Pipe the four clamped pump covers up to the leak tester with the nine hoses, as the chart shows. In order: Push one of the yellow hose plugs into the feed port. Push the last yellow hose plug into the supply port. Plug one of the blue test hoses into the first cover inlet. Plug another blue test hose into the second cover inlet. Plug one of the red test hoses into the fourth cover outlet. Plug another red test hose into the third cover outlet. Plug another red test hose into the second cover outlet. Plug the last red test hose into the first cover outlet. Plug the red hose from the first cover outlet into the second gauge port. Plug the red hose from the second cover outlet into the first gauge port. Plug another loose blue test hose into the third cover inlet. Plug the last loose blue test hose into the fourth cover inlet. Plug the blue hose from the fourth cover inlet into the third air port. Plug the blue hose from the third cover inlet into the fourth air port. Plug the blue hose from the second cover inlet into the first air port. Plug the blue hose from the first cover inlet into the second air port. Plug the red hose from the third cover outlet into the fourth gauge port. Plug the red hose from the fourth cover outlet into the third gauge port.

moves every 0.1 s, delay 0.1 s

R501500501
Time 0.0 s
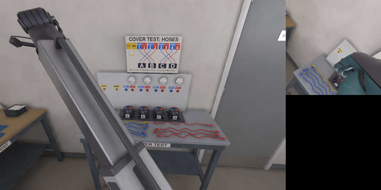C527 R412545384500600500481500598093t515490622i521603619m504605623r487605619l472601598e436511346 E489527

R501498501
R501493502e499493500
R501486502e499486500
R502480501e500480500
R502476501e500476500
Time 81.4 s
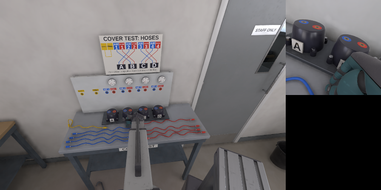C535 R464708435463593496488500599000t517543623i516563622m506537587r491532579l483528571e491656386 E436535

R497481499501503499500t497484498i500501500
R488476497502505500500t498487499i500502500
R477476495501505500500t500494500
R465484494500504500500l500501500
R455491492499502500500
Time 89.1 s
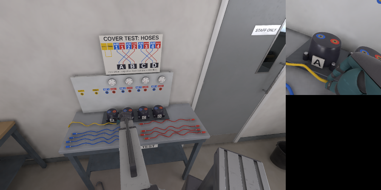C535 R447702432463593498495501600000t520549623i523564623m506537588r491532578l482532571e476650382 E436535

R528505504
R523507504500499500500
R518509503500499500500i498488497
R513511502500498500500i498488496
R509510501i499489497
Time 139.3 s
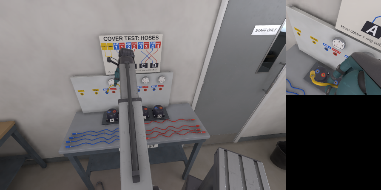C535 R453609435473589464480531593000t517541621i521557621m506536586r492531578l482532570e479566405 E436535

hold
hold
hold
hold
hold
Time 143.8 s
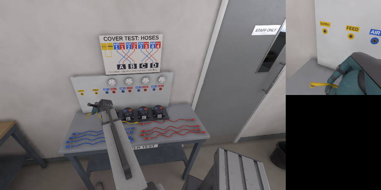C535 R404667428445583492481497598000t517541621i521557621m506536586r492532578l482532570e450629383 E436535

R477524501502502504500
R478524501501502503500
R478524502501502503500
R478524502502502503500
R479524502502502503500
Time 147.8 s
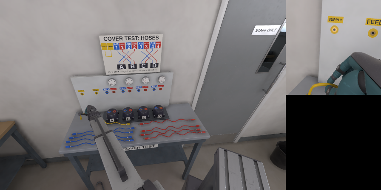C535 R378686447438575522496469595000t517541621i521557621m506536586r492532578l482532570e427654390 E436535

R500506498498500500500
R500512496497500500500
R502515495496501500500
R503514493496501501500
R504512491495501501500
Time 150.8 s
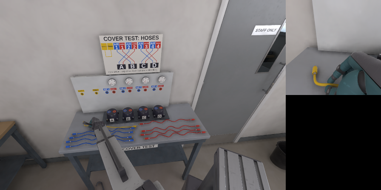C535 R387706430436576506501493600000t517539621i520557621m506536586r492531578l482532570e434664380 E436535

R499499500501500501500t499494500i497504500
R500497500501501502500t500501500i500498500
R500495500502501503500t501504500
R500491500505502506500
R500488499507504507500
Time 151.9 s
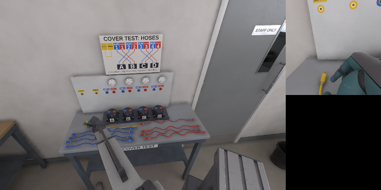C535 R387701430429569515507485599009t515528622i515567623m506536586r492532578l482532570e436665376 E436535

R499499500501501501500
R498494500505502503500
R498487499511504505500
R499482498515506507500
R500484497513506506500
R499491498507503504500
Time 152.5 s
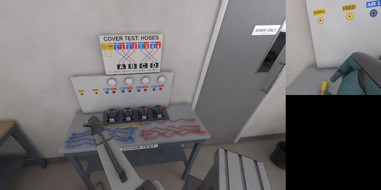C535 R387696430426561528513473595009t515528622i515567623m506536586r492532578l482532570e436666371 E436535

R499497500
hold
hold
hold
hold
R492494498505504505500
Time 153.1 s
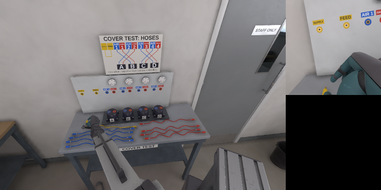C535 R387693430425557534517467593009t515528622i515567623m506536586r492532578l482532570e435667369 E436535

R484488496509509509500
R482487495509514511500
R482487496506516511500
R482487496502518510500
R482488497498520508500
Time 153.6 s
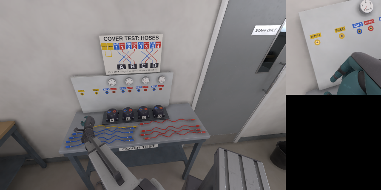C535 R381687429425541552538461584009t515528622i515567623m506536586r492532578l482532570e425671362 E436535

R486496497494521505500
R491506498491521503500
R495513500487520501500
R496516501484520499500
R497516501481519498500
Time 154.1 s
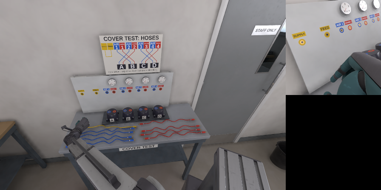C535 R376688428448546572571476566009t515528622i515567623m506536586r492532578l482532570e404667358 E436535

R497516501479518499500
R498514502479515499500
R498512502480512499500
R498508502483509499500
R499506502488506499500
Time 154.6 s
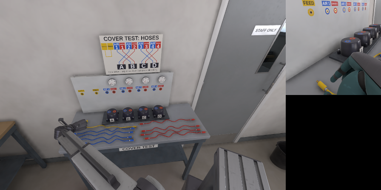C535 R375696428469571563587495549009t515528622i515567623m506536586r492532578l482532570e388659365 E436535

R499503502493503500500
hold
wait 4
R500500501
hold
hold
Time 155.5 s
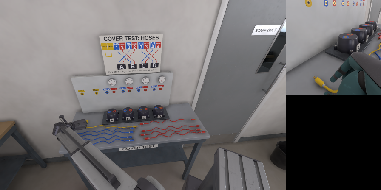C535 R375698428471577558589499546009t515528622i515567623m506536586r492532578l482532570e385656369 E436535

hold
R500503504501504500500
R500505507501507500500
R500507510501510500500
R500508511501511501500
R500509512501512501500
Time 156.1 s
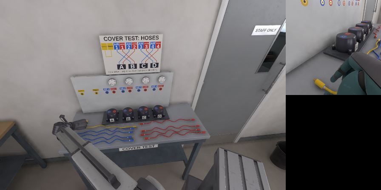C535 R376699431477576561593498538009t515528622i515567623m506536586r492532578l482532570e382658372 E436535

R500509512501512500500
R499508512502512500500
R499508511502511500500
R499510510501508500500
R499512509501506500500
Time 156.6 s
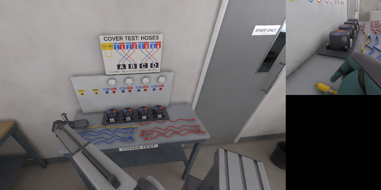C535 R376704437490574567599498517009t515528622i515567623m506536586r492532578l482532570e373664381 E436535

R499512507
R500511505
R500507503
hold
hold
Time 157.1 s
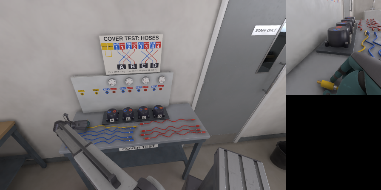C535 R376709440493573568599498512008t517529621i515567623m506536586r492532578l482532570e371668385 E436535

R500502501501500500500i500497500
R500501501t497503500i501494499
hold
hold
R500502501t498503500i500501500
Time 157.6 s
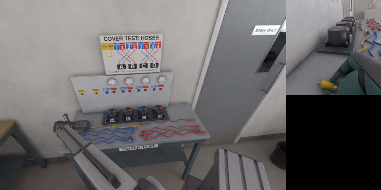C535 R376709440493572569599499512004t517531622i516562622m506536586r492532578l482532570e371669385 E436535

R500503501t498503501i500503501
hold
Rt497504500
Rt497505500i500498500
Ri500496499
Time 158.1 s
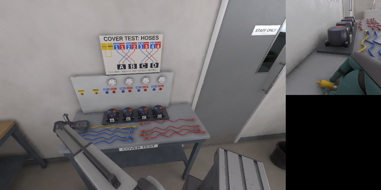C535 R376709440493572569599499512002t519534622i516564623m506536586r492532578l482532570e371669385 E436535

Rt496505500i500495499
Rt496500499i500499500
Rt498513494i502488497m500499498r500499498l501500499
Rt499524488i504475492m500498496r500499496l501499496
Rt501532482i506467486m500498496l502499496
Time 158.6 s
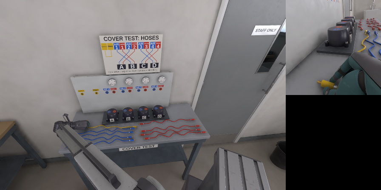C535 R376709440493572569599499512000t519537622i516562622m506536586r492531578l482532570e371669385 E436535

Ri505467485m500498496r500499496l502499496
Rt501532482i502467484m500498496r500499496l502499496
Rm500499496r500499496l501499496
Ri506467485m500499496r500499496l501499496
Rt501532482m501499496r500499496l501499496
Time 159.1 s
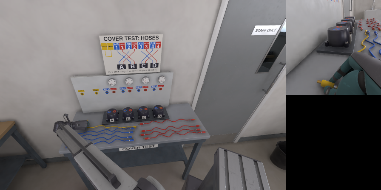C535 R376709440493572569599499512000t519538621i516560622m506533580r492530573l484531564e371669385 E436535

Rm501499496r500499496
Rm500499496r500499496l500500498
Rm500499496r500499496
hold
Rm500500497r500500496l501500505
R500502500500500500500
hold
Rl502500505
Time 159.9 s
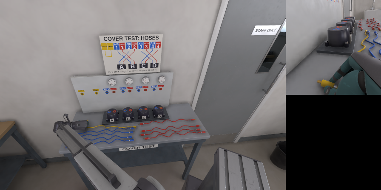C535 R376709440493572569599498512000t519538621i516560622m507532572r492528567l483529560e371669385 E436535

Rl502500505
hold
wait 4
R500491501
R500479501
R502468501500500501500
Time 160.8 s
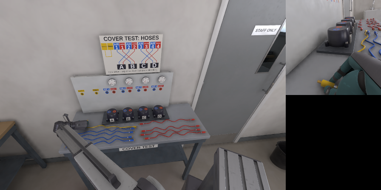C535 R376709440493572569599498512000t519539621i516560622m507532571r493529565l483529565e371668385 E436535

R504463502499500503500
R509456506497500507500
R514451510496500510500
R517446511496499513500
R517444511497499514500
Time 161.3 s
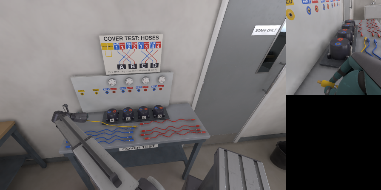C535 R379687443486574566599508512000t518539621i516560622m507532571r493529565l483529565e377647387 E436535

R517444511497498514500
R519445512498498513500
R523448512498498513500
R527455512498498513500
R532472514497499511500
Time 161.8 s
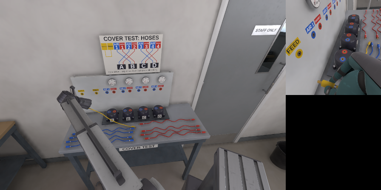C535 R388658448466571561593533513000t518539621i516560622m507532571r493529565l483529565e396616393 E436535

R532489518497500509500
R521504523496500506500
R508511527496499504500
R500512526496499503500
R498510521497499502500
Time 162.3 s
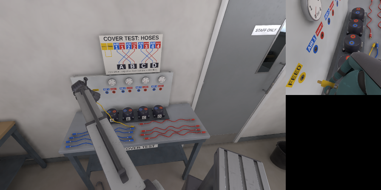C535 R400653459454569556587548512000t518539621i516560622m507532571r493529565l483529565e412609404 E436535

R498506512498500501500
hold
hold
hold
hold
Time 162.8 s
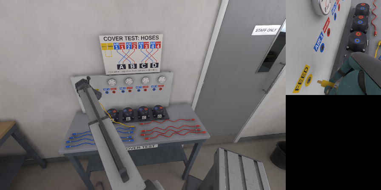C535 R400655464453570553586550511000t518539621i516560622m507532571r493529565l483529565e412610411 E436535

hold
R499500499
hold
R499500499
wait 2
R498500506501499500500
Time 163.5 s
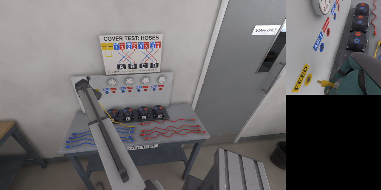C535 R399655464453570553586550511000t518539621i516560622m507532571r493529565l483529565e412610410 E436535

R497500511
R497500513501499500500
R497500512501499501500
R497500510
R498500506
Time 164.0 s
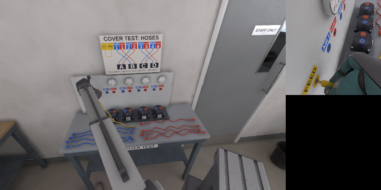C535 R398655469452569554586550513000t518539621i516560622m507532571r493529565l483529565e412611414 E436535

R499499503
hold
hold
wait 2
R499500502
R498500504
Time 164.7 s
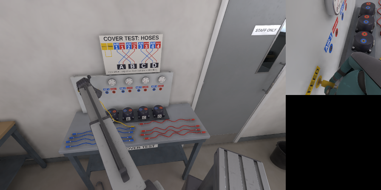C535 R398655470451569554585550513000t518539621i516561622m507532571r493529565l483529565e411611416 E436535

R498500505
R498500505
R498501506
R498501505
R498500505
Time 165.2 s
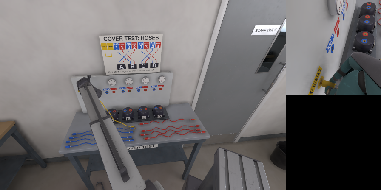C535 R398655472451569554585550513000t517539621i516561622m507532571r493529565l483529565e411611417 E436535

hold
hold
hold
R498501503t501517493i503483495r500500499l500500502
Rt501500500i500501500r500500499l500500499
R498501502t500499500r499500500l501500500
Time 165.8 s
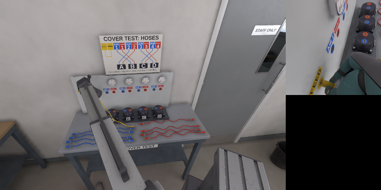C535 R398655472451569554585550513000t517539621i516561622m507532571r493529565l483528566e411611418 E436535

Rr500500501l500500499
R499500500t500499500i500499500r500500501
Rt500499500i499500500
R501497498t500495500i499504501m500500501l501500500
R503494497t499491500i499506501m500500506r499500504l501502503
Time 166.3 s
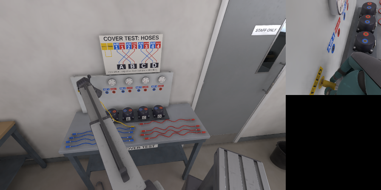C535 R398655472451569554585550513000t516537621i515564623m507532571r493529565l482528565e411611417 E436535

R506490496m500502510r499502509l501503504
R508487495i500502500m500502508l501502503
R509485495i500498500
R508486496m500501503r499501503l501501501
R505491497m500501503r499501503
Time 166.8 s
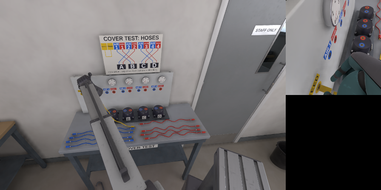C535 R402649469451569554585550513008t515528621i515568623m507534580r492530574l482530569e414606415 E436535

Rr499501503
Rm499502505l501501501
hold
Rt506499501i504502501m499497505r500497505l502498503
Ri506502501m500501508r499502510l502499504
